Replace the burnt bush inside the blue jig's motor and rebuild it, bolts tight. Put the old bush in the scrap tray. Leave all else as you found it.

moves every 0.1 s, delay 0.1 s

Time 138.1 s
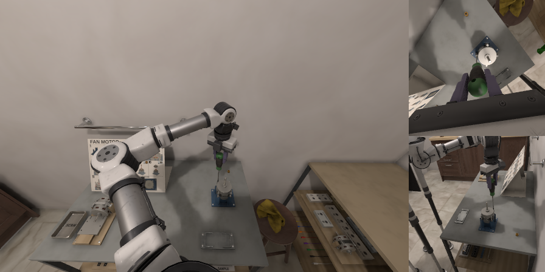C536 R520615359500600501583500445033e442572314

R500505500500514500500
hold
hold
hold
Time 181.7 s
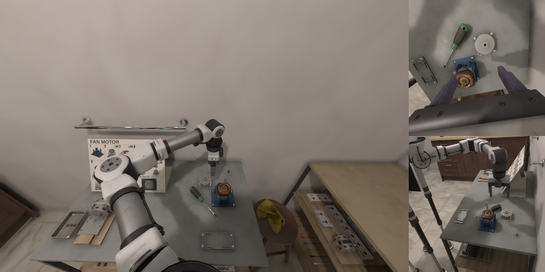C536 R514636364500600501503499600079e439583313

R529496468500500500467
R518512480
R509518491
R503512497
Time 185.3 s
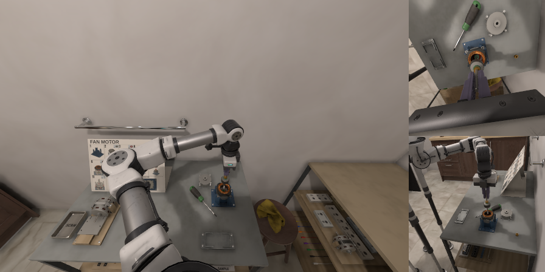C536 R527627351500600501503499600008e443579316

hold
hold
R493496507
R485493515
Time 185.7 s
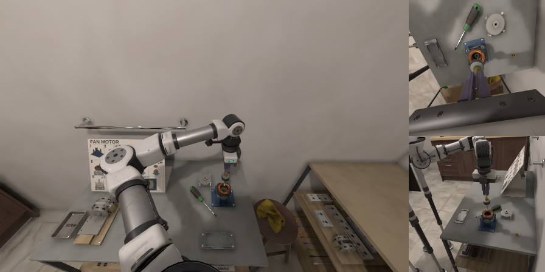C536 R527624351500600501503499600008e443577316

R476500525
R469510532
R466516535
R468516534
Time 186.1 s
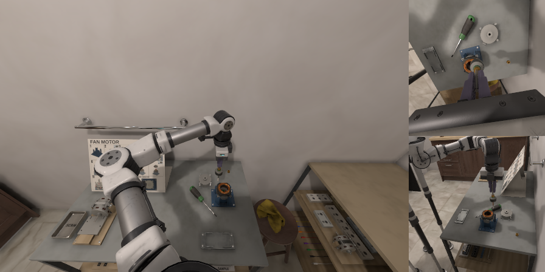C536 R518624361500600501503499600008e440578314

R471516532
R474518528
R482524518
R492527508
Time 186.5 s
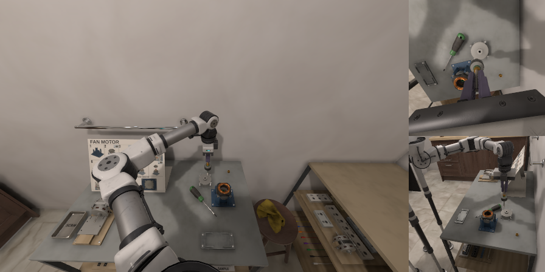C536 R505632374500600501503499600008e438582312

R498520503
R500508501
R501501500
hold
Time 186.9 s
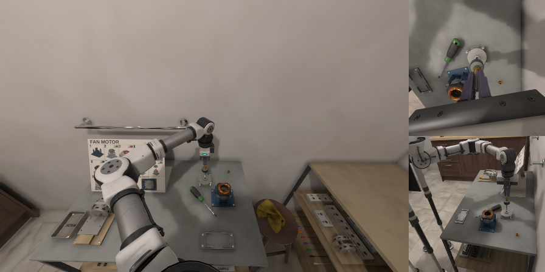C536 R503640377500600501503499600008e438586312

hold
hold
R500502500
R500506500
R500508500
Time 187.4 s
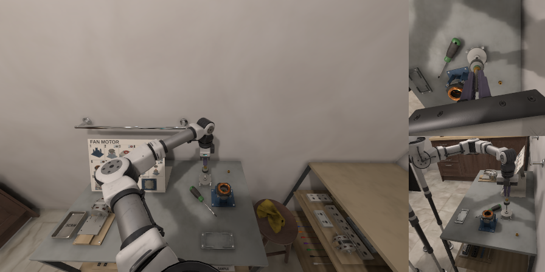C536 R503641377500600501503499600008e438586312

R500510500
R500519500
R500527500
R501522500
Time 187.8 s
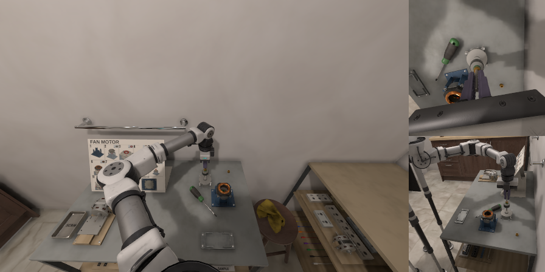C536 R503648377500600501503499600008e438588312

R500510500
R500502500
hold
hold
hold
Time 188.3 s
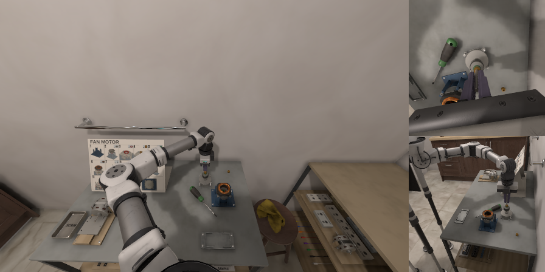C536 R503652377500600501503499600008e438591312

R500499500500500499522
hold
R500499500500500500500
hold
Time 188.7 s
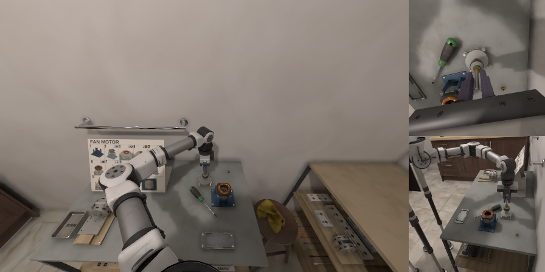C536 R503652377501600501503499600023e438592312

hold
hold
R500489500e500500500
R500469500e499487500
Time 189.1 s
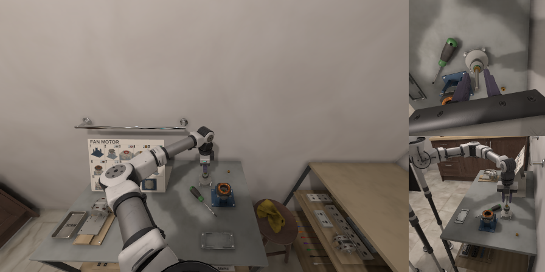C536 R503652377500600501503499600030e438591312

R502457497500500500540
R505458493500500500540
R513475485500500500540
R522496476500500500540
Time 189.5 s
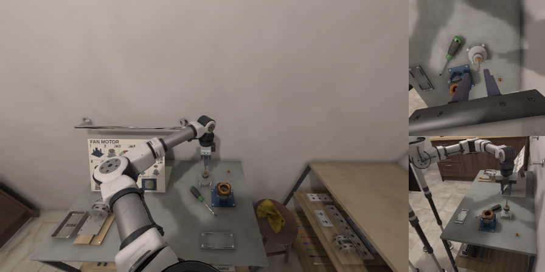C536 R505636375501600501503499600030e438584312

R530511468499500500540
R533517465499500500540
R533519464500500500529e507513505
R533522464500500500500e509514507
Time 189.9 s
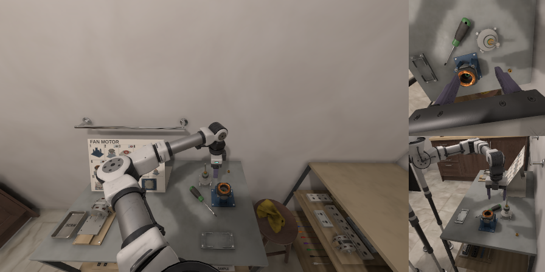C536 R517640362500600501503499600082e439585313

R527524471e508514506
R516527483e507516504
R507524493
R502515497
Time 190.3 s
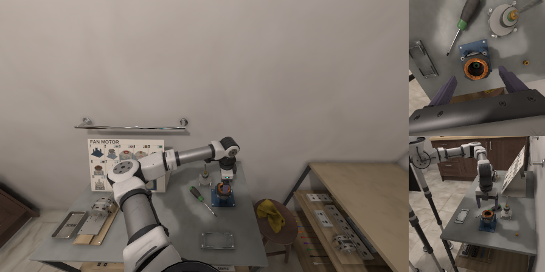C536 R526651352500600501503499600090e442591315

hold
R500500500
hold
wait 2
R500515500
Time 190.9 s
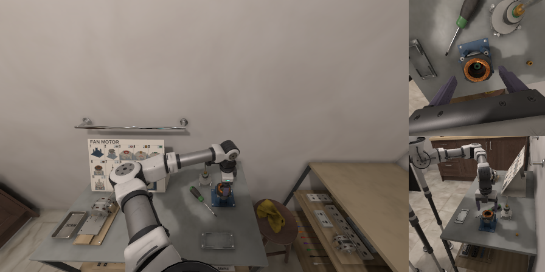C536 R527653351500600501503499600090e443593315

R500528501
R501525501
R501511501
R500503500
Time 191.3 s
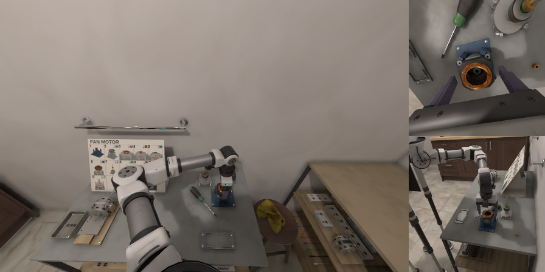C536 R527661351500600501503499600090e443597315

hold
hold
R500500500500500500460
R500500500500500500460
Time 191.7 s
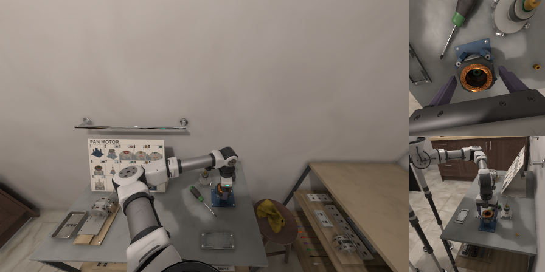C536 R527662351500600501503499600090e443597315

R500500500500500500460
R500500500500500500460
R500500500500500500460
R500500500500500500490
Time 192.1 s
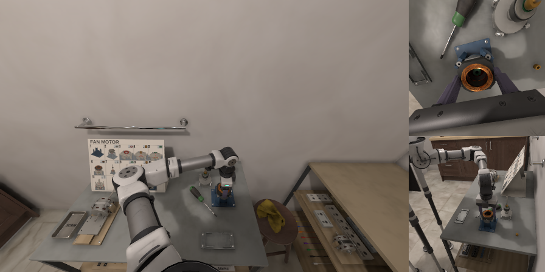C536 R527662351500600501503499600069e443597315

R500499500500500500490
R500496500500500500490
R500491500
R500485500
R500482500
R500485500
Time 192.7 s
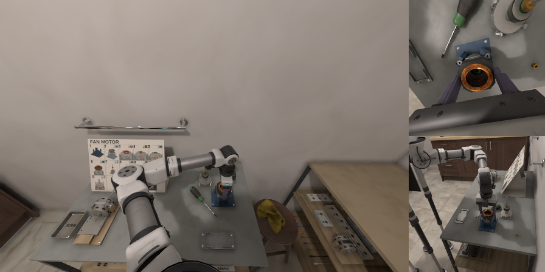C536 R527659351500600501503499600069e443596315

hold
hold
hold
hold
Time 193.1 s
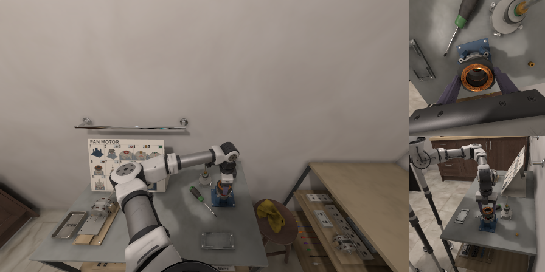C536 R527655351500600501503499600069e443594315

hold
R503487495
R508479488
R517487477
R524504467
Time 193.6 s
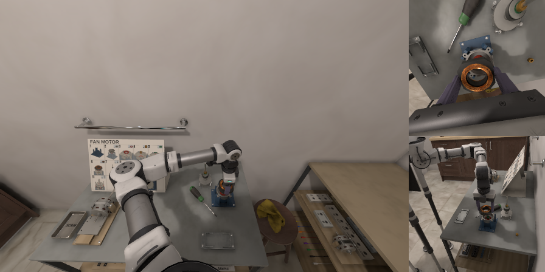C536 R529650348500600501503499600069e443592316

R528514462e517512510
R528516461e518516510
R527516463e521513511
R525518466e521513510
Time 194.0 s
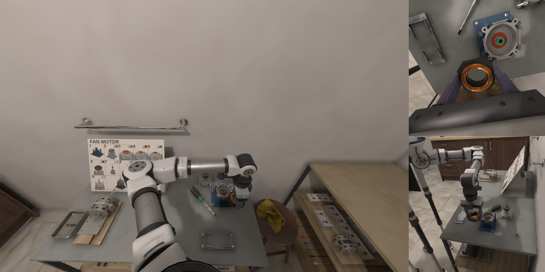C536 R541656332500600501503499600069e449595319

R519522474
R513527481
R507533491
R502534497
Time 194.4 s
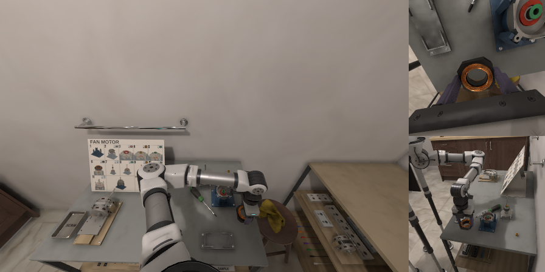C536 R548667322500600501503499600069e456602323

R500524500
R500512499
R500504500
R500501500
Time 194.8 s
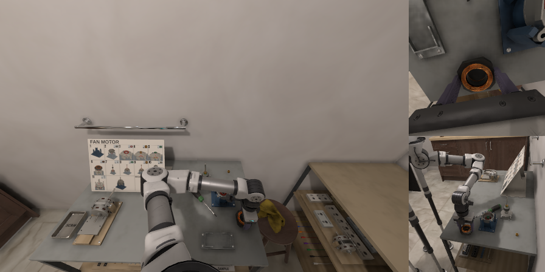C536 R548677322500600501503499600069e458607322

hold
R500499500
hold
hold
R500500500500500500521
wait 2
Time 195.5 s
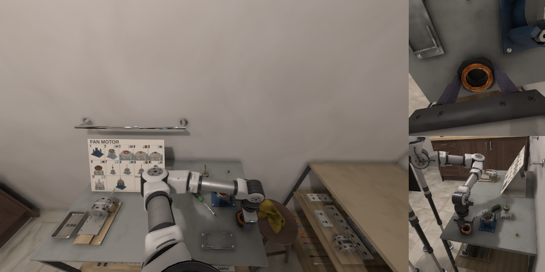C536 R548677322500600501503499600069e458607322

hold
hold
hold
R500488500
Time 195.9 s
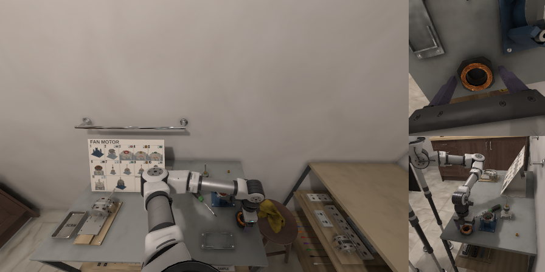C536 R548677322501600501503499600090e458607322

R499466500
R496454505500500500460e494479502
R490458512500500500460e488481498
R482471524499500500460
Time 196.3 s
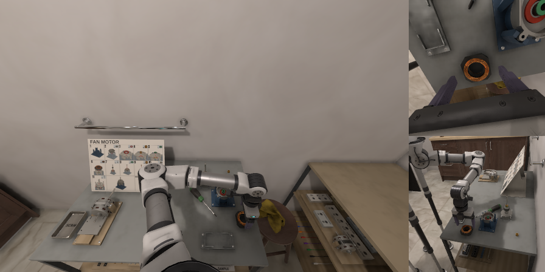C536 R548665323501600501503499600090e456601323

R474483535
R468490543500500500460
R465493546500500500467
R469497542
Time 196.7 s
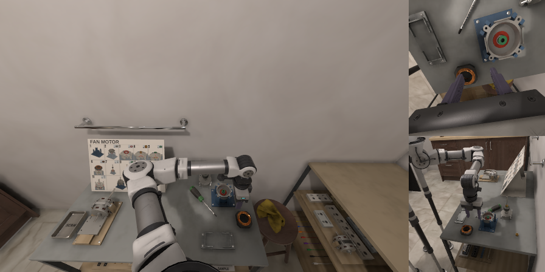C536 R538656336501600501503499600049e448595319

R476505533
R485509521
R493507510
R498502503
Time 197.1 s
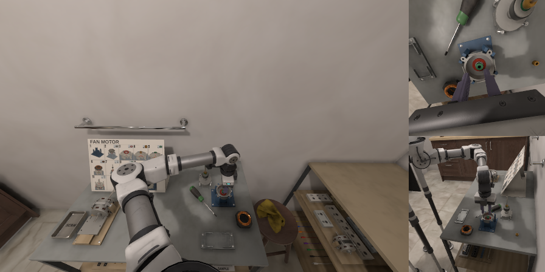C536 R527657350501600500503500600030e443594315

hold
R500500500
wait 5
R501500499
hold
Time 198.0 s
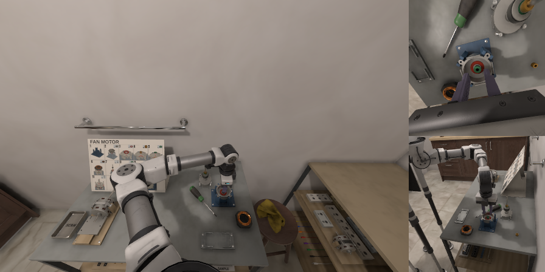C536 R527658351501600500503500600030e443594315

hold
hold
R500513501e501511499
R500524502
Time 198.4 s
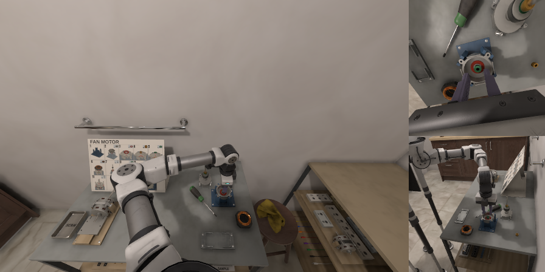C536 R527658351501600500503500600030e443594315

R500521501
R500510501
hold
hold
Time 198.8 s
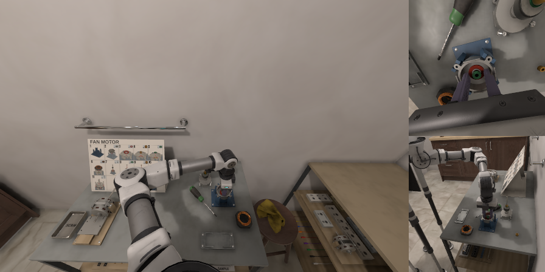C536 R527666351501600500503500600030e443599315

R500500500501500500496
hold
hold
R500500500500500500496
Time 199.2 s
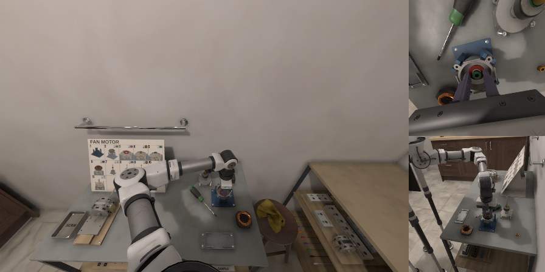C536 R527666351501600501503499600026e443599315

hold
R500500500500500500496
hold
R500500500500500500496
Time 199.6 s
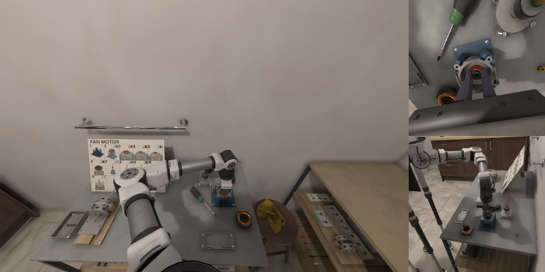C536 R527666351501600501503499600018e443599315

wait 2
R500499500
R500496500
R500492500
R500489500
R500488500
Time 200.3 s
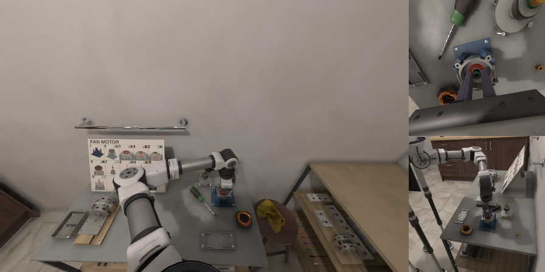C536 R527664351501600501503499600018e443598315

R500492500
R500497500
hold
hold
R500488506
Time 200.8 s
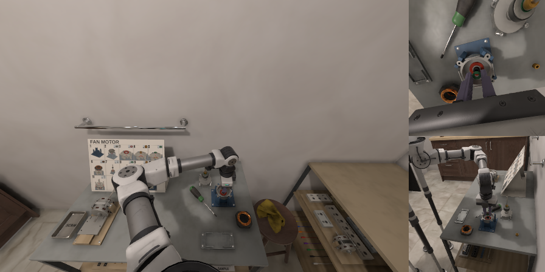C536 R527661351501600501503499600018e443597315

R500478514
R501485529
R502501542
R502509549
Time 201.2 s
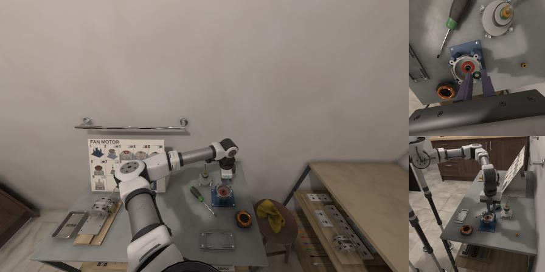C536 R527655360501600501503499600018e445593317

R502511548
R501514540
R501519531
R501528520
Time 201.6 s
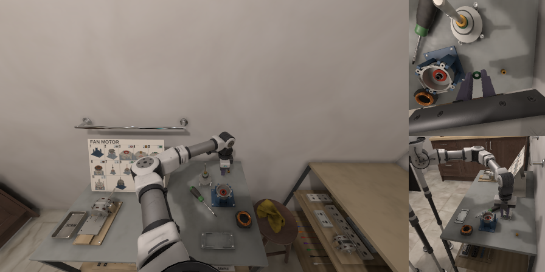C536 R528661378500600500503500600018e454595323

R501536512
R501540505
R500538502
R500526500e502517497
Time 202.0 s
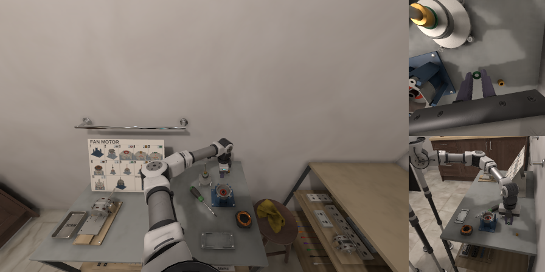C536 R528675382500600501503499600018e459601324

R500512500e501510498
R500504500
R500502500
hold
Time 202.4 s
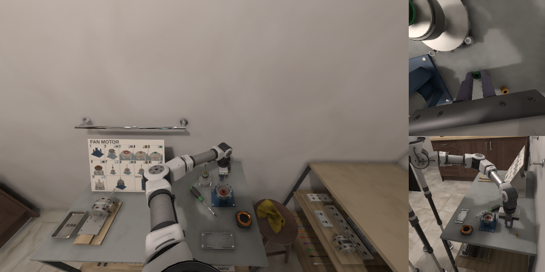C536 R528681382500600501503499600018e460605324

hold
hold
R500500500500500499512
hold
R500500500500500500500
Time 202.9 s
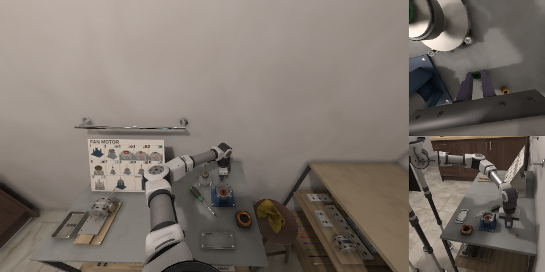C536 R528681382501600501503499600018e460606323

hold
hold
hold
hold
hold
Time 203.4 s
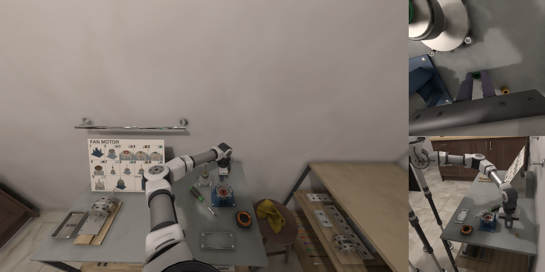C536 R528681382501600501503499600018e460606323

hold
hold
R500488500
R500466499
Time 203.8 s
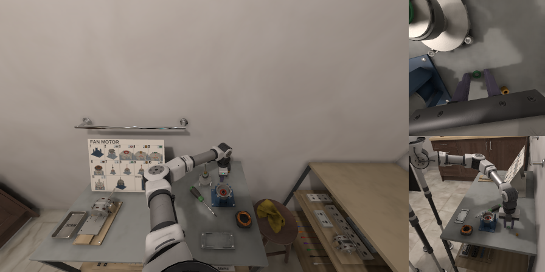C536 R528681382501600501503499600030e460606323

R499451496
R499449491500500500497
R499460481
R498475468
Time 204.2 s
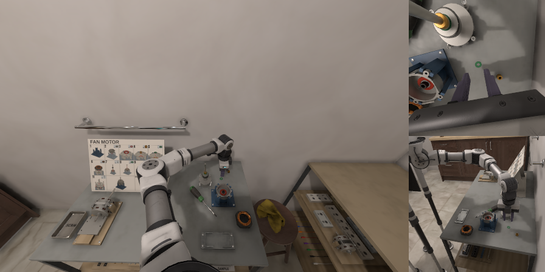C536 R528664381501600501503499600030e456597324

R498488456
R498495447499500501500
R498501449e480506486
R499509459e484510488
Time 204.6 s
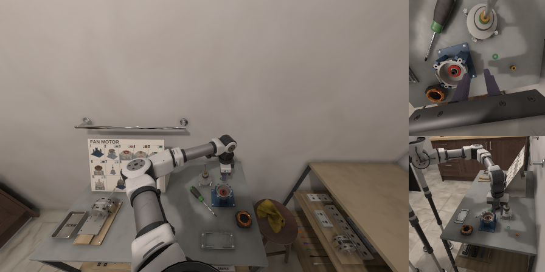C536 R528656364500600502503498600030e448593319

R499511473
R500508486
hold
R500501499
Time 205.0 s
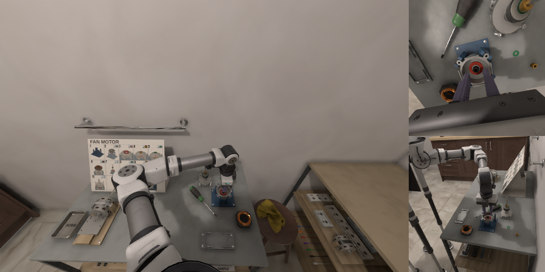C536 R527659351500600501503499600027e443596315

hold
hold
R500512500
R500523500
R500521500
